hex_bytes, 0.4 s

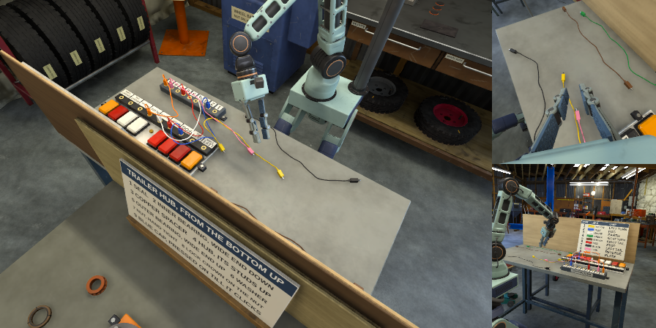R 68 702 629, 26 79 -56, -79 -16 -59, 28. Base. Camera 836, 2 81 59, 100 -3 0

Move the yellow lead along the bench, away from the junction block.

8A56E7B9A7CF96DA96CCA800800800
